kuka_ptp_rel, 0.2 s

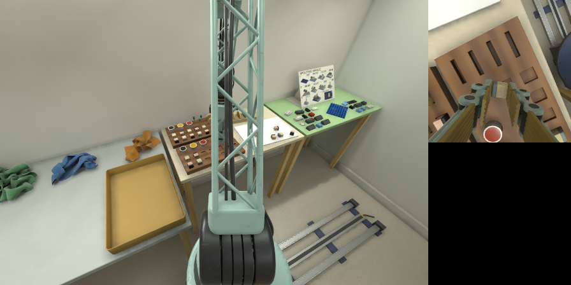R joints 65 33 123 -3 23 -78, 289 -570 98, -1 -2 -100, -28 96 -2, 28. Torso joints 102. Base. Camera 15 134 738, 31 -68 -67, -91 -41 0

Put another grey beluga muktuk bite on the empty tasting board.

PTP_REL {A1 -4.12, A2 -0.96, A3 2.93, A4 0.63, A5 -1.91, A6 -11.63}
GRIP(27.7)
